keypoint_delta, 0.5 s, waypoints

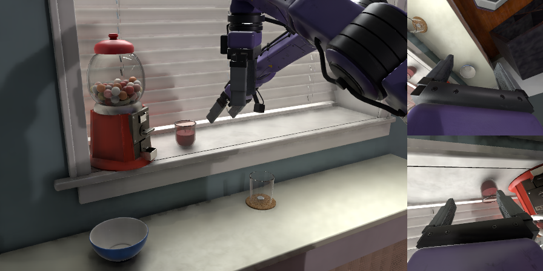R 59 331 1178, -48 78 40, -69 -5 -73, 94. L 80 171 768, 0 100 0, -29 0 -96, 94. Camera 1273, 0 32 95, 100 0 0

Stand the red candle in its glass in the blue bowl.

R440513505434434533460445511 L500500500
